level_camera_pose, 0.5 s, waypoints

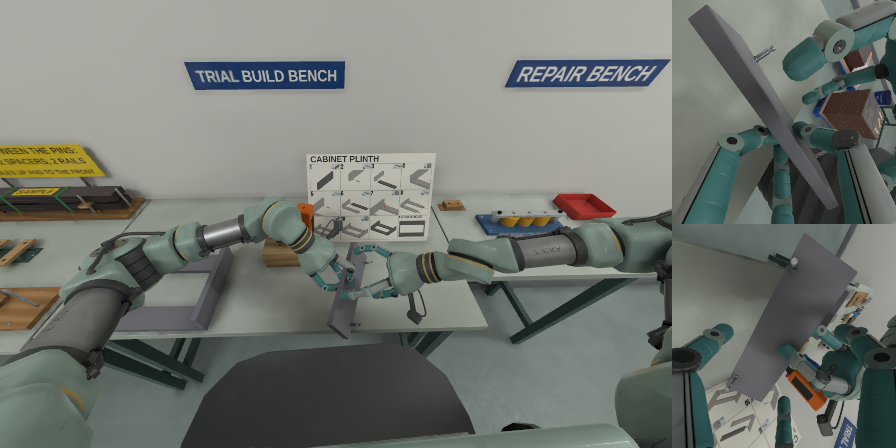R 63 483 286, -76 62 21, -60 -78 17, 124, tips 0 -70 147, 60 35 147, -61 35 147. L 21 509 297, 60 78 -17, 76 -62 -20, 11, tips 0 19 146, 7 -8 142, -7 -8 142. Base. Camera 621, 0 71 70, 100 0 0
R516621321424562521440422517124t500500500i500500500m500500500 L505627324560578483576438480011t500500500i500500500m500500500 B500500500

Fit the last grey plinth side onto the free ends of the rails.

R529624324437572530460437567142t500488500i510506500m491505500 L497626323564575485572434479000t500487494i493508495m507508494
